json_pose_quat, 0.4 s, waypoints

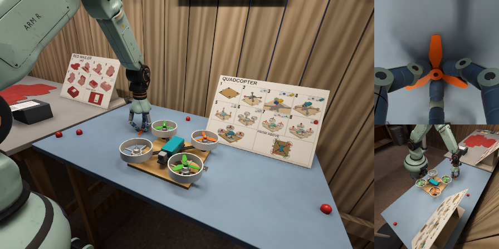R 476 37 15, 1 0 -100, 76 -65 1, 18, tips 0 -16 146, 15 9 147, -15 9 146. Base. Camera -109 -419 406, 83 33 -45, 40 -92 7
{"arm": {"position": [0.476, 0.037, 0.015], "rotation": [0.003, 0.909, 0.417, 0.006], "gripper": 0.018, "thumb": [0.000, -0.016, 0.146], "index": [0.015, 0.009, 0.147], "middle": [-0.015, 0.009, 0.146]}, "base": [0.000, 0.000, 0.000]}

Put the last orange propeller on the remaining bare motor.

{"arm": {"position": [0.476, 0.037, 0.014], "rotation": [0.002, 0.909, 0.417, 0.005], "gripper": 0.000, "thumb": [0.000, -0.011, 0.145], "index": [0.007, 0.004, 0.144], "middle": [-0.008, 0.005, 0.144]}}
